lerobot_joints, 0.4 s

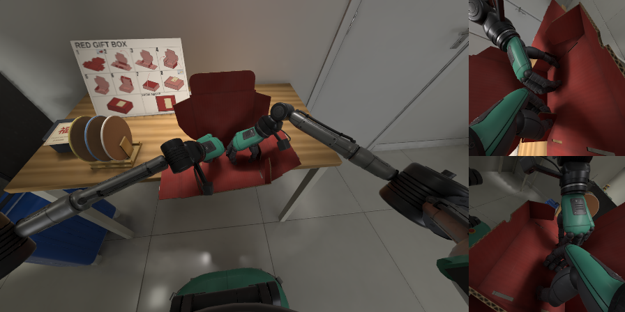R joints 58 39 -56 89 87 -70 -53, 511 -93 777, 0 0 -100, 4 100 0, 41, tips 15 18 124, 21 74 125, 4 75 125, -12 76 122, -27 78 109. L joints 55 37 -68 111 23 -56 8, 527 18 789, 43 16 -89, -51 85 -9, 0, tips 13 -41 123, 20 -53 126, 1 -52 124, -12 -50 121, -27 -53 108. Torso joints 203. Base. Camera 157 -10 1245, 63 -9 -77, -12 -99 2
{"right_j1.pos": 58.3, "right_j2.pos": 38.9, "right_j3.pos": -56.0, "right_j4.pos": 88.8, "right_j5.pos": 87.3, "right_j6.pos": -69.6, "right_j7.pos": -53.1, "right_grip.pos": 43, "right_thumb_x.pos": 15.3, "right_thumb_y.pos": 18.3, "right_thumb_z.pos": 124.1, "right_index_x.pos": 21.4, "right_index_y.pos": 73.9, "right_index_z.pos": 125.3, "right_middle_x.pos": 4.1, "right_middle_y.pos": 74.6, "right_middle_z.pos": 125.2, "right_ring_x.pos": -12.2, "right_ring_y.pos": 75.9, "right_ring_z.pos": 121.6, "right_little_x.pos": -27.3, "right_little_y.pos": 77.8, "right_little_z.pos": 109.5, "left_j1.pos": 55.3, "left_j2.pos": 36.5, "left_j3.pos": -68.3, "left_j4.pos": 110.9, "left_j5.pos": 23.1, "left_j6.pos": -55.9, "left_j7.pos": 7.6, "left_grip.pos": 0, "left_thumb_x.pos": 13.3, "left_thumb_y.pos": -41.2, "left_thumb_z.pos": 123.0, "left_index_x.pos": 20.3, "left_index_y.pos": -53.5, "left_index_z.pos": 125.6, "left_middle_x.pos": 1.4, "left_middle_y.pos": -51.5, "left_middle_z.pos": 124.2, "left_ring_x.pos": -12.2, "left_ring_y.pos": -50.0, "left_ring_z.pos": 121.4, "left_little_x.pos": -27.3, "left_little_y.pos": -53.1, "left_little_z.pos": 108.2, "t1.pos": 203.2, "forward.pos": 0.0, "left.pos": 0.0, "turn_left.pos": 0.0}

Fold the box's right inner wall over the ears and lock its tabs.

{"right_j1.pos": 58.2, "right_j2.pos": 38.7, "right_j3.pos": -56.6, "right_j4.pos": 88.3, "right_j5.pos": 86.3, "right_j6.pos": -69.3, "right_j7.pos": -52.9, "right_grip.pos": 46, "right_thumb_x.pos": 14.6, "right_thumb_y.pos": 18.3, "right_thumb_z.pos": 124.1, "right_index_x.pos": 20.4, "right_index_y.pos": 78.0, "right_index_z.pos": 126.3, "right_middle_x.pos": 4.0, "right_middle_y.pos": 77.2, "right_middle_z.pos": 126.1, "right_ring_x.pos": -12.1, "right_ring_y.pos": 76.0, "right_ring_z.pos": 121.6, "right_little_x.pos": -27.3, "right_little_y.pos": 78.0, "right_little_z.pos": 109.4, "left_j1.pos": 59.9, "left_j2.pos": 33.0, "left_j3.pos": -64.6, "left_j4.pos": 105.2, "left_j5.pos": 39.3, "left_j6.pos": -66.4, "left_j7.pos": 7.2, "left_grip.pos": 0, "left_thumb_x.pos": 12.9, "left_thumb_y.pos": -59.6, "left_thumb_z.pos": 115.1, "left_index_x.pos": 19.3, "left_index_y.pos": -38.8, "left_index_z.pos": 119.5, "left_middle_x.pos": 4.7, "left_middle_y.pos": -44.8, "left_middle_z.pos": 120.3, "left_ring_x.pos": -11.2, "left_ring_y.pos": -43.0, "left_ring_z.pos": 117.4, "left_little_x.pos": -27.3, "left_little_y.pos": -54.1, "left_little_z.pos": 109.2, "t1.pos": 202.9, "forward.pos": 0.0, "left.pos": 0.0, "turn_left.pos": 0.0}
